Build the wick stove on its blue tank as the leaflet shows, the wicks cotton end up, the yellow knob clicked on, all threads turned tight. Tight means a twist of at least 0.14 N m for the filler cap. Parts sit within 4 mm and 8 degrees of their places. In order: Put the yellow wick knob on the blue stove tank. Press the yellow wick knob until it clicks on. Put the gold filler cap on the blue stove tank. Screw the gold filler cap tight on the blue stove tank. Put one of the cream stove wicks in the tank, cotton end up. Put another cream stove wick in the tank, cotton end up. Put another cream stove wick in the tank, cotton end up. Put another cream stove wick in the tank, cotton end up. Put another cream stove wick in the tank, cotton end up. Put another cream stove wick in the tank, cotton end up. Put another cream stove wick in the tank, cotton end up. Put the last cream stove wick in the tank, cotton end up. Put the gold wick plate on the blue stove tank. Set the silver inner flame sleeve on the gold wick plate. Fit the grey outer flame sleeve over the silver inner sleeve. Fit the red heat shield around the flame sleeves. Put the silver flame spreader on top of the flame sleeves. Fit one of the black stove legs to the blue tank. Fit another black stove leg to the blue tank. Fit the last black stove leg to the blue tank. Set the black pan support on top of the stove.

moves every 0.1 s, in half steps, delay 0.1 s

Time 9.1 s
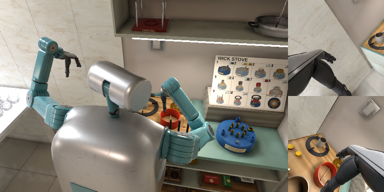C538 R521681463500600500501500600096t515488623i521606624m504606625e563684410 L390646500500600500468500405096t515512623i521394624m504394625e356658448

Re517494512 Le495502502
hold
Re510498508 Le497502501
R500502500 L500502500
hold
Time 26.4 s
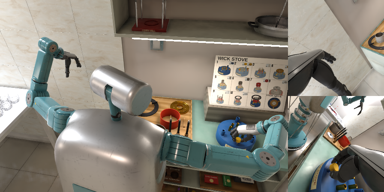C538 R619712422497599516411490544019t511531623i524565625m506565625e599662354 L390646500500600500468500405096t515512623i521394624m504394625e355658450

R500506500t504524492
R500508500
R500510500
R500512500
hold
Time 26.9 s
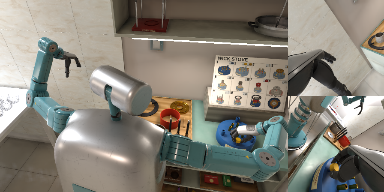C538 R619713422497599516411490544019t512531624i524564625m506565625e599663354 L390646500500600500468500405096t515512623i521394624m504394625e355658450

R500512500499500502500
hold
R503512499499500502500
hold
R500512500499500502500
R502502501500500500500
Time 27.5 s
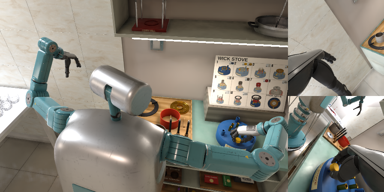C538 R619713422495598517411488544019t512531624i524564625m506565625e599663354 L390647500500600500468500405096t515512623i521394624m504394625e355658450

hold
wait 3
R500500500
hold
hold
hold
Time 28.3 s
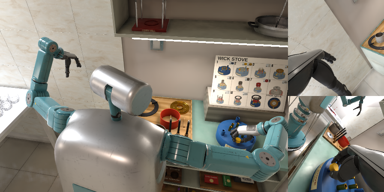C538 R619713422495598517411488544019t512531624i524565625m506565625e599663354 L390646500500600500468500405096t515512623i521394624m504394625e355658450

Rm500489497
Rt502511497i499495499m500495499
Rt500499500i500501500m500499500
Rt500499500m500501499
Rt500499500i500501500m500502500
Rt500499500i500502500m500502500
Rt500497500i500503500m500503500
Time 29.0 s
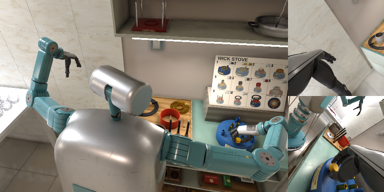C538 R619713422495598517411488544024t512529624i525567625m506568625e599663354 L390646500500600500468500405096t515512623i521394624m504394625e355658450

Rt501493500i499505500m500505500
Rt502494500i499503500m500503500
Rt502497500m500501500
Rt502499500
hold
hold
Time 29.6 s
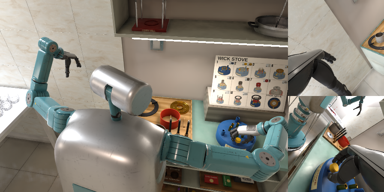C538 R619713422495598517411488544034t515523624i524571625m506571625e599663354 L390646500500600500468500405096t515512623i521394624m504394625e355658450

R500498500
R500494500498500499500m501500500
R499490502492500497500
R499486504488500498500
R498484506486500497500
R497482503485500495500
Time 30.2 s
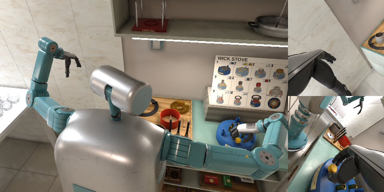C538 R619710422497599511411492545034t515523624i524571625m507571625e599663355 L390646500500600500468500405096t515512623i521394624m504394625e355658450

R497482503485500495500
R499484504486500497500
R499490504490500499500
hold
hold
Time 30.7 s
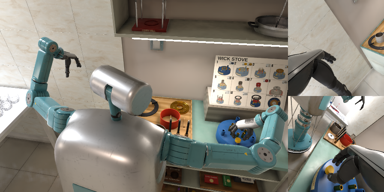C538 R618707423500600500411500546034t515523624i524571625m507571625e599663360 L390646500500600500468500405096t515512623i521394624m504394625e355658450

Ri500499500
Rt500504500i500495500m500495500
hold
Ri500495500m500495500
Rt500503500i500495500m500495500
Rt500503500i500495500m500495500
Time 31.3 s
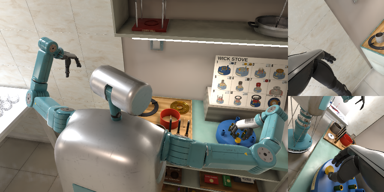C538 R618707423500600500411500546025t515526624i524566625m507567625e599663360 L390646500500600500468500405096t515512623i521394624m504394625e355658450

Rt500503500i500495500m500495500
Rt500504500i500495500m500495500
Rt500504500i500495500m500495500
Rt500504500m500496500
Rt500504500
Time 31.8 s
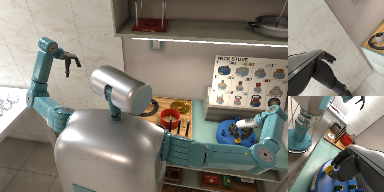C538 R618707423500600500411500546013t515531624i524558626m507559625e599663360 L390646500500600500468500405096t515512623i521394624m504394625e355658450

Rt500504500
Rt500504500
Rt500502499i500498499m500498499
Rt501507497i499495498m499495498
Rt500501500i500499500m500499500
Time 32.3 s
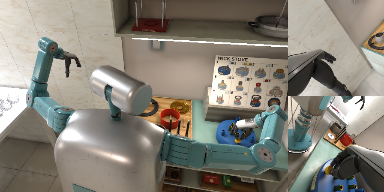C538 R618707423500600500411500546005t515536624i524556625m507556625e599663360 L390646500500600500468500405096t515512623i521394624m504394625e355658450

Rt500505499i500498499m500498499
Rt501510497i499496498m500496498
Rt501514495i499494498m499494497
Rt499495502i501504502m500504502
R500502500m500505502
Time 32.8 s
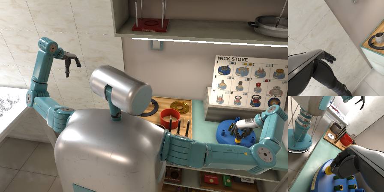C538 R618707423500600500411500546000t516544622i523553624m506551623e599663360 L390646500500600500468500405096t515512623i521394624m504394625e355658450

R500506500
R500510500i500501500
R500510500
R500510500
R500514500
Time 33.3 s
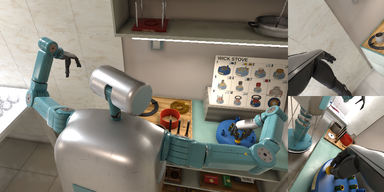C538 R618708423500600500411500545004t515537624i524556625m506556625e599663360 L390646500500600500468500405096t515512623i521394624m504394625e355658450

R500518500t501500500
R500522500
R502526501t501501500m500501501
R502528501t501502500
R502532501m500502502
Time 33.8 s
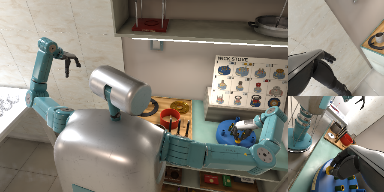C538 R618708423500600501411500546005t515536624i524556625m506556624e599663360 L389647500500600500468500405096t515512623i521394624m504394625e355658450

R502536501t501503500
R502540501m501502502
R504504501499500502500t501504499
R504504501497500501500
Rt501504499m500503502
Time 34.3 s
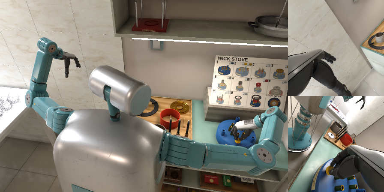C538 R618708423500600501411500546004t515537624i524557625m507556625e599663360 L390647500500600500468500405096t515512623i521394624m504394625e355658450

Rt500502500i499499500
hold
hold
R498494499497498501500t501498500i500502500m500505502
R498482499t501492499i500508499m500511501
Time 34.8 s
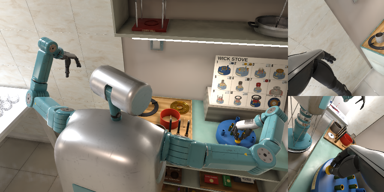C538 R618708423500600500411500546004t515538625i523557626m506557626e599663360 L390646500500600500468500405096t515512623i521394624m504394625e355658450

R498484499498500499500t500491500
Ri500505500m500504499
Rm500499499
R502500501
hold
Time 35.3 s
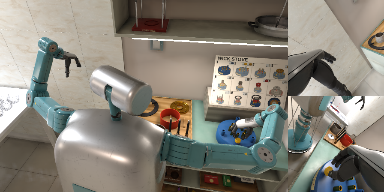C538 R618706423500600499411500545020t515529625i524564625m507565626e599663360 L390646500500600500468500405096t515512623i521394624m504394625e355658450

R497498503t500498500i500502500m500502500
R480486516500502500500t500492500i500508500m500508500
R457472532500504500500t500487500i500513500m500513500
R435466547500508500500t500487500i500513500m500513500
R419466557500510500500
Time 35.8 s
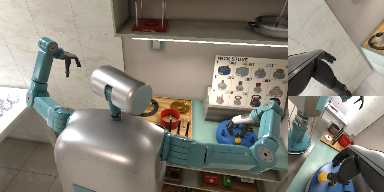C538 R612702427500600499412501547039t515520625i524574626m507574626e599662360 L390646500500600500468500405096t515512623i521394624m504394625e355658450

R410472560502510501500
R408476559501510503500
R404482558501510503500
R403486555502510501500e497510535
R401488553500508500500e494510536
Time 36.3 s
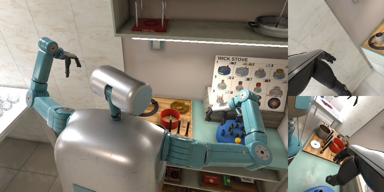C538 R587695443500600499417501555051t515514625i524579625m507580626e599665365 L390646500500600500468500405096t515512623i521394624m504394625e355658450

R400492550499508502500
R397496547501510503500
R398500545502510501500
R398502543502510501500
R397504543502510501500
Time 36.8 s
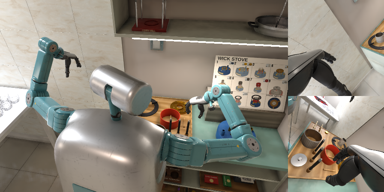C538 R560694455501600499422501562051t515514625i524579625m507580626e596669377 L390646500500600500468500405096t515512623i521394624m504394625e355658449

R395506540502510501500
R394510538500510500500
R393514535499510502500
R393516533501510503500
R395520529502510501500
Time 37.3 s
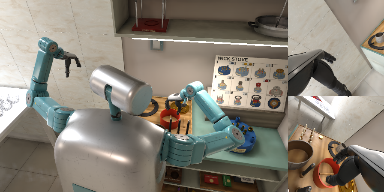C538 R532696466500600499428501569051t515514625i524579625m507580626e588674394 L390646500500600500468500405096t515512623i521394624m504394625e355658449

R395522528502510501500
R394526525502508501500e446516558
R395530523502508501500
R395532521502510501500
R396534519500510500500
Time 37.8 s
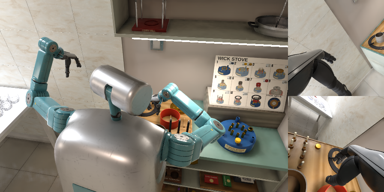C538 R504703472500600499434500575051t515514625i524580625m507580626e573680410 L390646500500600500468500405096t515512623i521394624m504394625e355658449

R397540516500510500500
R399544512502510501500
R400550508502510501500
R406554508502510501500
R425554504502508501500
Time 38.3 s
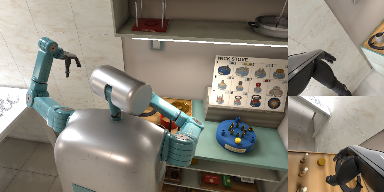C538 R476715476500600499442501581051t515514625i524580625m507580626e553686420 L390646500500600500468500405096t515512623i521394624m504394625e355658449

R449548501502506501500
R475530500
hold
R500502500500500500500
hold
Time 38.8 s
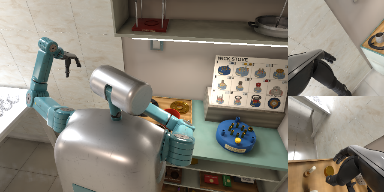C538 R467723476500600500445500583051t515514625i524580625m507580626e543691421 L390646500500600500468500405096t515512623i521394624m504394625e355658449

R500502500t500504500i500497500m500497500
R503514503t500506500i500495500m500494500
R504528506i500495500
R502534505i500499500m500498500
R501532503t500511498i500495499m500495498
R500520500t500502499i500498499m500498499
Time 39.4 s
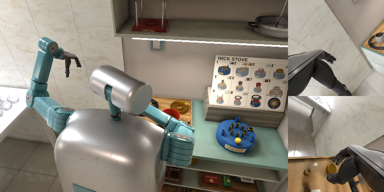C538 R467728477500600500445500583040t515520625i524575625m507575626e542693420 L390646500500600500468500405096t515512623i521394624m504394625e355658449

R500508500t500499500i500499500m500499500
hold
Rt500497501
Rt500501500i500498500m500498500
Rt500507500i500493500m500492500
Rt500505500i500490500m500495500
Rt500504500i500495500m500495500
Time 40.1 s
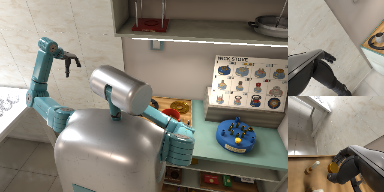C538 R467730477500600500445500583033t515523624i524571625m507570625e542694419 L390646500500600500468500405096t515512623i521394624m504394625e355658449

Ri500500499m500498499
Rt501510498i499498499m500496499
Rt501517495i499494498m499493497
Rt501519495i499492498m499492497
Rt501518495i499491498m500490497
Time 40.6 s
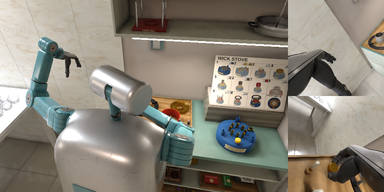C538 R467730477500600500445500583027t515526624i524568625m506568625e542694419 L390646500500600500468500405096t515512623i521394624m504394625e355658449

hold
R500496500i499491498
R500472500
R500444500e504472520
R500424500
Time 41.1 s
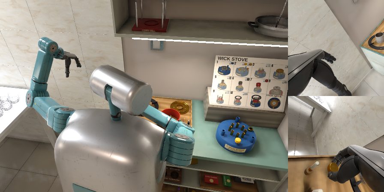C538 R467728477500600500445500583026t515526624i524568625m507567626e542693420 L390647500500600500468500405096t515512623i521394624m504394625e355658449

R509418499
R541432493498506499500
R579452487498510499500
R601470482500512500500
R608482480500512500500
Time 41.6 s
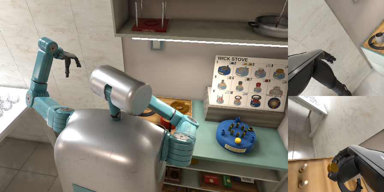C538 R476710476500600500448500585026t515526624i524568625m507567626e549686422 L390647500500600500468500405096t515512623i521394624m504394625e355658449

R610488481498512499500
R610490481498512499500
R608490480498512499500e578486444
R608492480498512499500
R608492482500512500500
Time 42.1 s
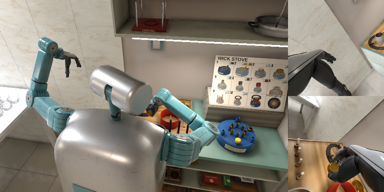C538 R505706470500600500458500591026t515526624i524568625m507567626e571684409 L390646500500600500468500405096t515512623i521394624m504394625e355658449

R608494480500512500500
R610492481499512497500
R610492481499512497500
R608492482500512500500
R608494480500512500500
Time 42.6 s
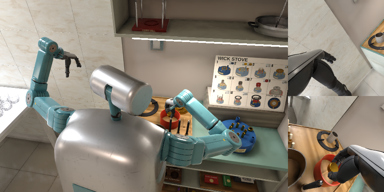C538 R534704465500600500468500595026t515526624i524568625m507567626e587680391 L390646500500600500468500405096t515512623i521394624m504394625e355658449

R608494480500512500500
R608494480498514499500
R608492480498514499500
R608494480500512500500
R610494481501512498500
